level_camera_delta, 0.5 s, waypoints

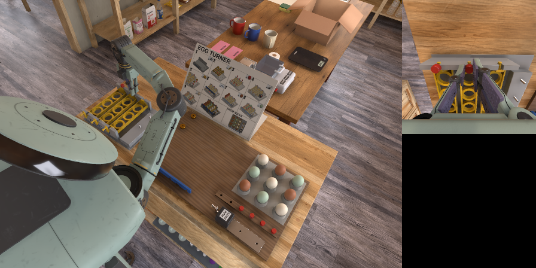R -295 903 939, 0 100 0, 82 0 -57, 16. Base. Camera 985, 3 80 60, 100 -4 0

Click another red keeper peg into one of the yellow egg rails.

R500500500500500500511 B500500500
